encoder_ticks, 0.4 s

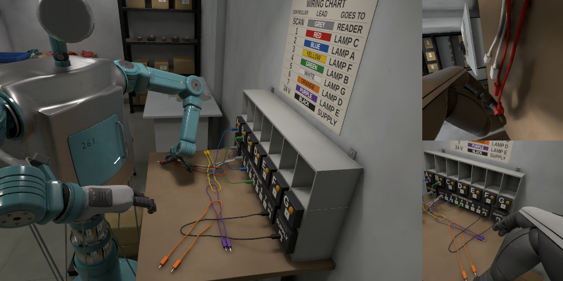R joints 69 83 -64 129 111 -46 10, 362 -199 295, -24 46 -85, 82 57 8, 96, tips 15 -12 123, 21 106 124, 4 106 125. L joints 71 59 -126 113 80 -96 147, 114 383 26, -74 -14 -65, 18 -98 0, 2, tips 16 -35 124, 16 -59 125, 7 -45 64. Torso joints 356. Base. Camera 683 -537 692, -30 84 -46, 93 36 3
2834,2989,1315,3512,3314,1528,2165,96,15,-12,123,21,106,124,4,106,125,2852,2722,611,3337,2962,952,3724,2,16,-35,124,16,-59,125,7,-45,64,356,0,0,2048

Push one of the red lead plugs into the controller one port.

2833,2989,1315,3512,3313,1528,2165,96,15,-12,123,21,106,124,4,106,125,2975,2666,615,3436,2951,800,3676,0,16,-45,121,17,-49,122,7,-45,64,356,0,0,2048
